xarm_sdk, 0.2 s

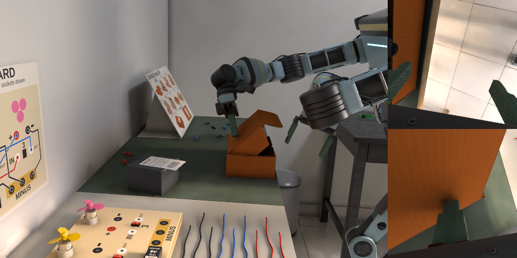R 567 28 899, -23 52 -82, 12 85 51, 0. L 335 11 859, 35 0 -94, -94 -1 -35, 110. Base. Camera 555 1207 1232, 12 -96 -26, -99 -13 1
right.set_servo_cartesian([567.2, 27.6, 898.9, 148.2, -15.2, -178.9])
right.set_gripper_position(0)
left.set_servo_cartesian([335.0, 11.2, 859.0, -159.5, -0.2, -89.6])
left.set_gripper_position(847)
base.move(0.0, 0.0, 0.0)

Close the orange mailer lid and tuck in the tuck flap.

right.set_servo_cartesian([567.1, 27.7, 898.3, 148.1, -15.2, -178.9])
left.set_servo_cartesian([351.8, 13.7, 849.6, -150.7, 0.1, -89.4])
base.move(-0.1, 0.0, 0.0)
